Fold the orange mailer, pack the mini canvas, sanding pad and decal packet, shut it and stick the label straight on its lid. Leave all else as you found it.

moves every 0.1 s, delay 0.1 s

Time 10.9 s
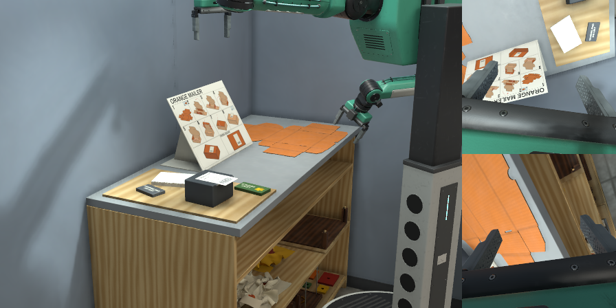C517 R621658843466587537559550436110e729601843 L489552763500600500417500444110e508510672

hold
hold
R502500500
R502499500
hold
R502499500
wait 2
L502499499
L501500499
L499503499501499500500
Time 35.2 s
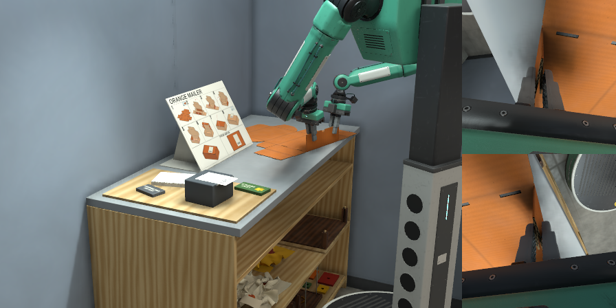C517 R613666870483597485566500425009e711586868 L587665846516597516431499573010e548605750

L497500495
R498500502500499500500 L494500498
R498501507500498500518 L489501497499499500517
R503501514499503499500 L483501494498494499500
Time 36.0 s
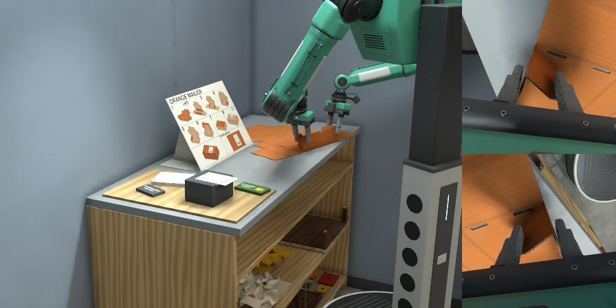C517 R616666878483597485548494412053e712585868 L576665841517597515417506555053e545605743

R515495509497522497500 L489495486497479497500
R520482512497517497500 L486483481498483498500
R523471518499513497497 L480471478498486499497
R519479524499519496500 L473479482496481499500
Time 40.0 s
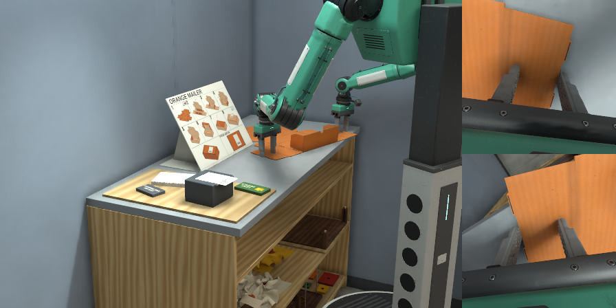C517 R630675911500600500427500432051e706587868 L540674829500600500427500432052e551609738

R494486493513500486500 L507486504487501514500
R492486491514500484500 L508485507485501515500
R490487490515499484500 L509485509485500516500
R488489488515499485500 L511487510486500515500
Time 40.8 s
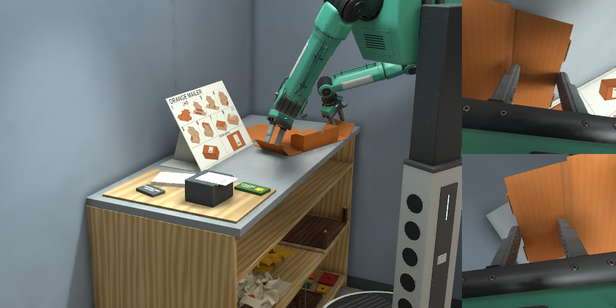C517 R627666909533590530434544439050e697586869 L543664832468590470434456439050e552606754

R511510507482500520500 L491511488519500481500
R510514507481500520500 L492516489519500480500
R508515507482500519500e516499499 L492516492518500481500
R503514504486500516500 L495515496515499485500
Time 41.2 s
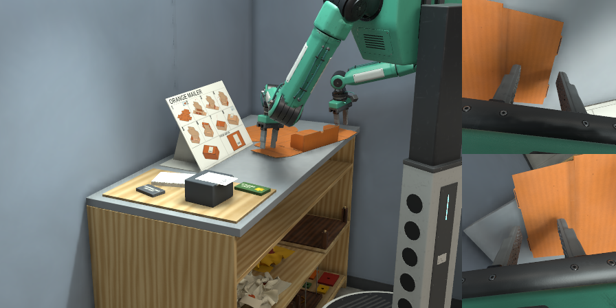C517 R632670912504600503427506432050e708585869 L539669828497600496427495432050e549609735

R500512500490500512500 L500513500511499489500
R498507497494500506500 L503507501506500494500
R498501496498500502500 L504502502
R497499495499500501500 L504499503501500500500
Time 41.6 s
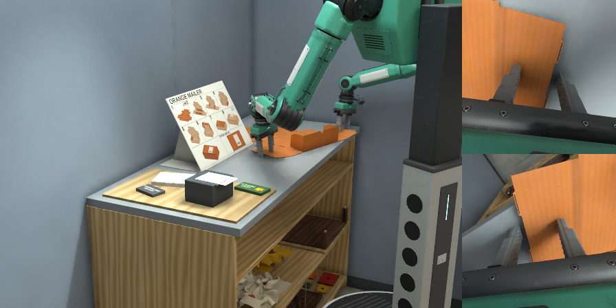C517 R631675912490599490427486433050e708587868 L539674828511599510428514432050e550610731

R497497495498500502500 L505497503502500498500
R497490496494500506500 L504491502506500493500
R498482496490500511500 L503483502511500489500
R496478494488500513500 L505478503513500487500
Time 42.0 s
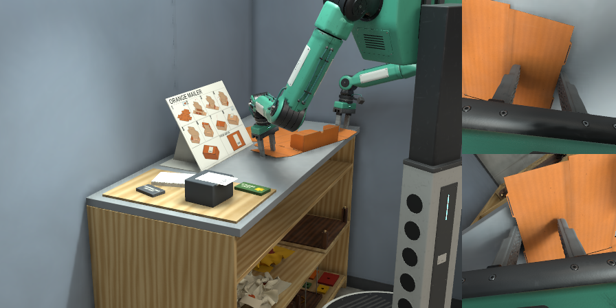C517 R630672911483597484429476434050e711587867 L540671830518597516429524434051e550610728

R494479493488500512490 L506479504512500488489
R494489494492500508500 L506489505508500492500
R494500494496500504467 L505501505504500496469
R493507492497500503500 L507507506503500497500
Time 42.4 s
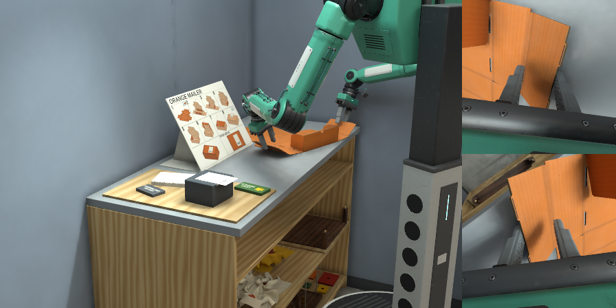C517 R628666909469590471434457439030e712587867 L543665831532590529434543439030e551610726

R491506490 L509506507
R490493488504500496500 L510493508496500504500
R490478488510500490500 L511478509490500510500
R488474487514500486500 L513473512487500514500
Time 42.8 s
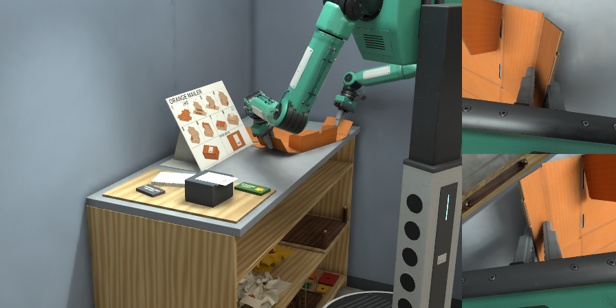C517 R624665905471592473433460438012e712587867 L546664835530592527433540438012e552611730

R485476484515500485500 L515475514485500516500
R484480484513500486500 L515480515486500515500
R486485487509500490500 L513483513490500511500
R497485497500500500500 L502484501500500501500
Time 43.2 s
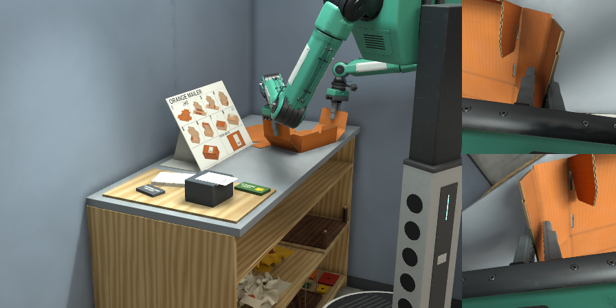C517 R617656899491599492427488433012e707585870 L553655841509599508427512432012e552609745

R512483510493500508538e516491505 L488484488508500492538
R523483521492500508500 L477484477508500491500
R525485526495499505500 L472485475505500495500
R515491518498500503500 L480491484502500498500
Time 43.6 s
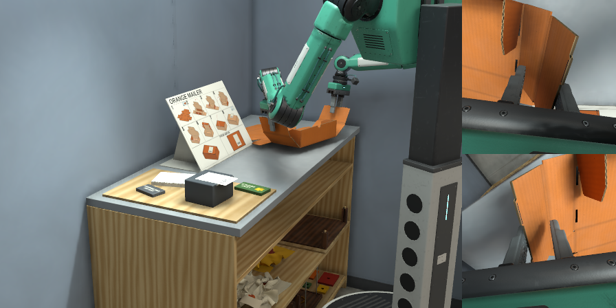C517 R623649905484597485428478434049e715580872 L547648836517597516429523434050e547608734

R505497507
hold
hold
hold
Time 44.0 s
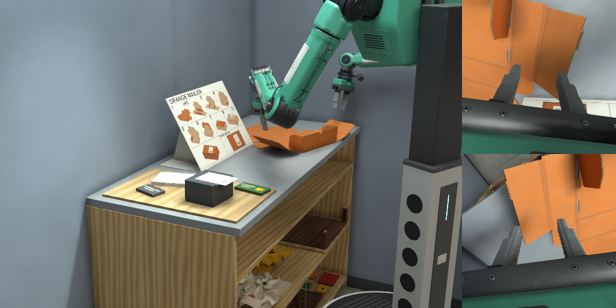C517 R626648909482597484429476434050e716580872 L543647833518597516429524434050e546608733

hold
hold
hold
L500500498
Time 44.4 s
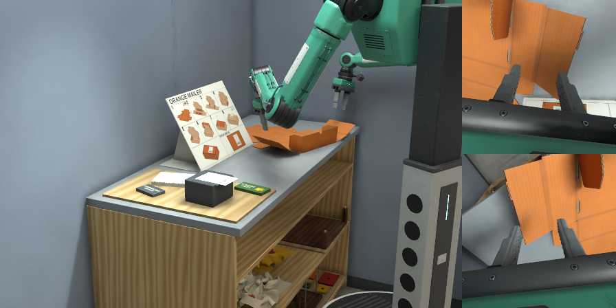C517 R626648909482597484429476434050e716580872 L543647833518597516429524434050e546608733

hold
hold
hold
R482497510502500497500 L490497517498500502500
R464496521505500495500 L480496536495500505500
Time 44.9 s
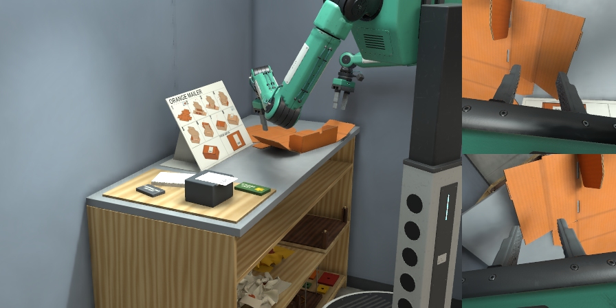C517 R626648909483597484428476434050e712580873 L543647834517597516429523434050e546607736

R453502520506499494500 L480502547494500506500
R453511514506500493500 L488511546494500506500
R458518507506500494500 L494519540495500506500
R467526503505500496500 L497526532497500505500
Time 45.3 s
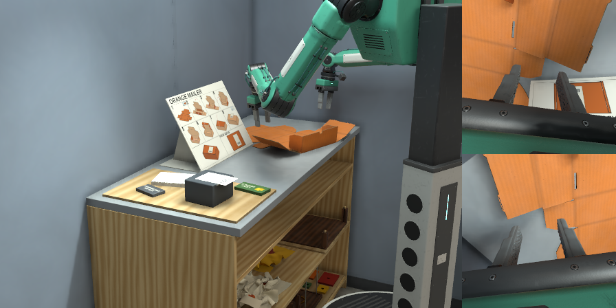C517 R605651918492599492427488433050e686579874 L535650854509599507427511432050e546600760

R482537500 L500537517499500503500
R494542499 L502542504
R500528498501500500500 L501529498
R501509498 L501510498
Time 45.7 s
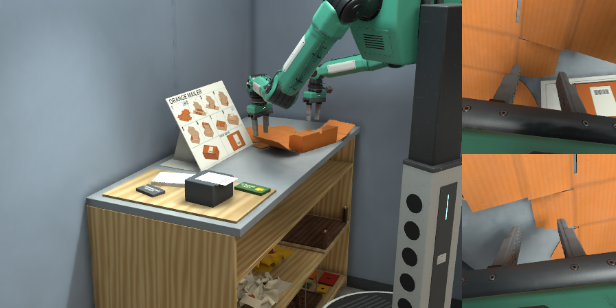C517 R598667919495600494427492432050e673581870 L535666861506600505427507432050e550599767

hold
hold
hold
R501499499
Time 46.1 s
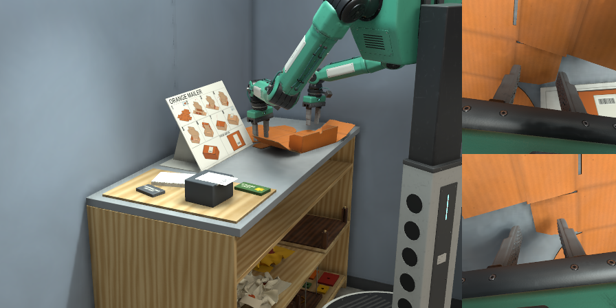C517 R598668919495600495427493432050e673582869 L535667861505600505427507432050e550599767

R499506496 L498506497
R495518491500501500500 L495519494500501500500
R494522491 L495523493
R496515494 L497516495
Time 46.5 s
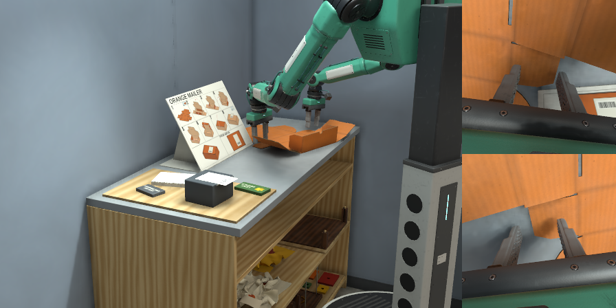C517 R597673917495600495427493433050e668583867 L534673860506600505427507432050e551600767

R499507498 L499507498
hold
L501504499
hold
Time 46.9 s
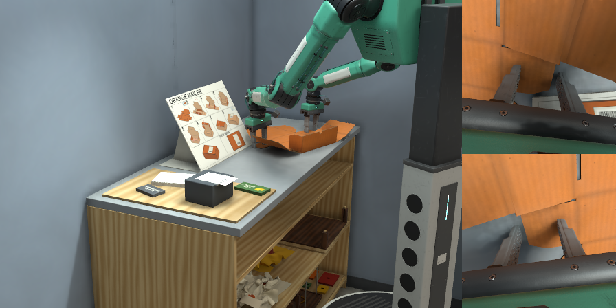C517 R596676916495600495426493433049e665583866 L533675859505600505427507433050e551599768

hold
R501501498 L501502499
R500500498 L502500500
R498499495 L504500502
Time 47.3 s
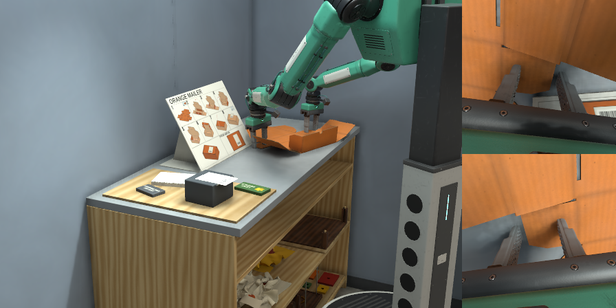C517 R596676916495600495426494433050e666583866 L533675859505600505427507432050e551599768

R495499493 L507500505
R496499494
R498499496500500500500 L505499502500500500500
R499496497503500497500 L504496501497500503500
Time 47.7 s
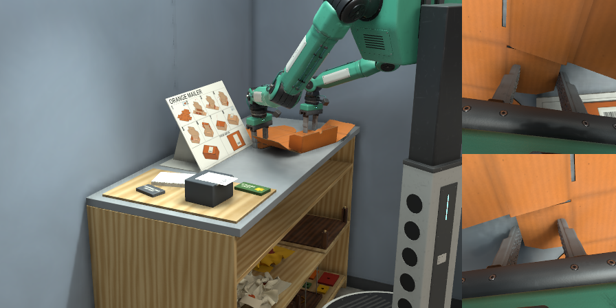C517 R595676915496600496426494433051e666583865 L534675860504600504427506432051e552599769

R498492496507500494500e494495502 L504492501494501506500
R497489496509500491500e491493502 L504490502492501509500
R497488495510500490500e486494499 L505488503490500511500
R496488494510499489500 L506488503490500511500
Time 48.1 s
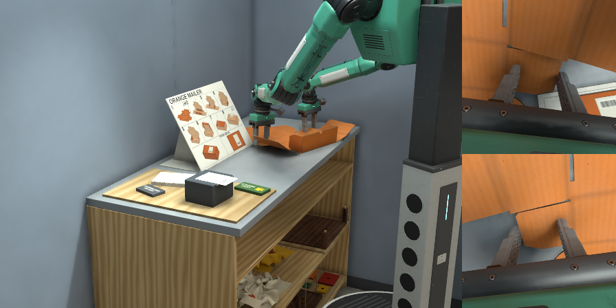C517 R595673915510599509427513433051e664582866 L535672861490599491427487433051e554596776

R495488493510499489500 L506488504490501511500
R494490493510500489500 L507489505490501511500
R495491493509500491500 L506489505491500509500
R501492499501500500500 L500492498500500500500
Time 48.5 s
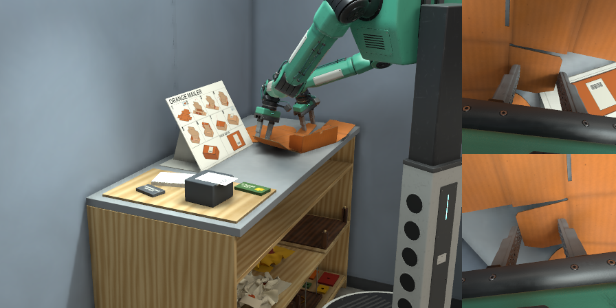C517 R593668913526594524431535437051e657580864 L536667862474594476431465437051e559591786

R508496506490500510500 L493496491510500490500
R512505509481500519500 L490507487518500481500e474519456
R509513507478500524500 L492515490522500476500
R505516503482500520500 L496516494519500480500
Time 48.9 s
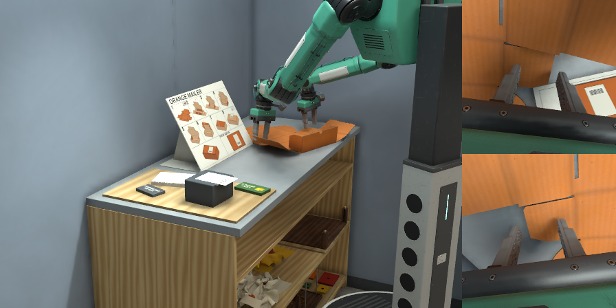C517 R597671917502600501426502432050e669582868 L533670859498600498426497432050e550598769

R501513500489500513500 L500513499513499488500
R499507497495500506500 L502508502506499494500
R498502496498500502500 L504502503502500498500
R496498495499500501500 L506499503501501499500
